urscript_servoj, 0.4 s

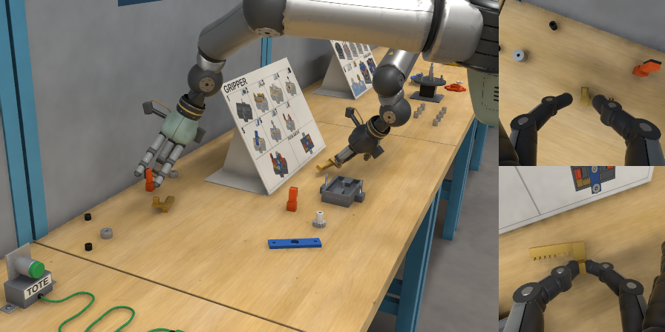R joints 88 19 -126 114 -68 -56 -77, 520 -130 40, 64 -10 -77, -10 -99 4, 1, tips 0 -10 144, 23 93 137, 0 9 146, -23 93 137. L joints 98 33 -123 72 -60 -11 -110, 707 367 109, 33 29 -90, 51 -85 -8, 22, tips 0 21 145, 23 -103 129, 0 -19 147, -23 -103 129. Torso joints 826. Base. Camera -223 1203 619, 58 -72 -37, -77 -64 4
servoj([1.5336, 0.3307, -2.1991, 1.9967, -1.1879, -0.9691, -1.3371]) # right
rq_move(252) # right
set_thumb([0.000, -0.010, 0.144]) # right
set_index([0.023, 0.093, 0.137]) # right
set_middle([0.000, 0.009, 0.146]) # right
set_ring([-0.023, 0.093, 0.137]) # right
servoj([1.7037, 0.5797, -2.1414, 1.2514, -1.0535, -0.1952, -1.9199]) # left
rq_move(210) # left
set_thumb([0.000, 0.021, 0.145]) # left
set_index([0.023, -0.103, 0.129]) # left
set_middle([0.000, -0.019, 0.147]) # left
set_ring([-0.023, -0.103, 0.129]) # left
set_torso([0.826])
set_base([0.000, 0.000, 0.0000])

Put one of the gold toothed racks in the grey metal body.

servoj([1.7340, 0.2901, -2.0110, 2.0452, -1.2662, -0.3312, -1.5291]) # right
rq_move(255) # right
set_thumb([0.000, 0.011, 0.133]) # right
set_index([0.023, 0.081, 0.144]) # right
set_middle([0.000, -0.024, 0.125]) # right
set_ring([-0.023, 0.090, 0.140]) # right
servoj([1.7010, 0.5789, -2.1420, 1.2492, -1.0510, -0.1955, -1.9205]) # left
set_index([0.023, -0.102, 0.130]) # left
set_middle([0.000, -0.019, 0.146]) # left
set_ring([-0.023, -0.102, 0.129]) # left
set_torso([0.827])
